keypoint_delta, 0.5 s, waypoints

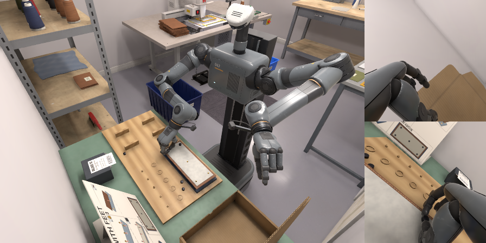R -82 840 726, -3 100 -1, -77 -3 -64, 3, tips 16 32 107, 25 57 110, 6 45 63, -13 42 57. L 233 541 367, 0 72 -70, 1 70 72, 29, tips 17 -15 124, 26 -78 125, 6 -44 75, -13 -40 67. Base. Camera 884, -1 66 75, 100 1 0

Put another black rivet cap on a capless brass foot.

R504485505504500503494499496t501496500i501507500m500499503r500499503 L499500500501503504501497497t500500500i500500500m500500500r500500499 B500500500
